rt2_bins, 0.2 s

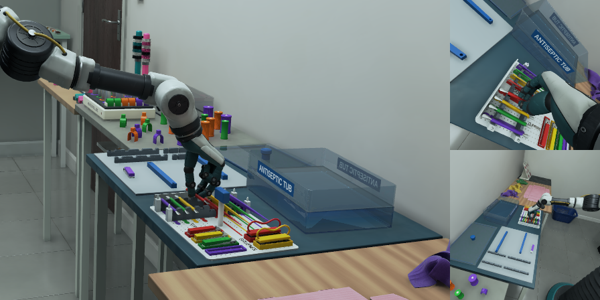R 369 -682 47, -16 8 -98, 90 -39 -17, 3, tips 15 38 125, 24 55 126, 6 56 125, -10 42 58, -21 41 53. Base. Camera -818 -1726 542, 75 61 -24, 64 -76 6

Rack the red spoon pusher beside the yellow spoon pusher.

0 128 127 125 128 128 128 255 128 128 128 128 128 128 128 128 128 128 128 128 128 128 128 128 128 128
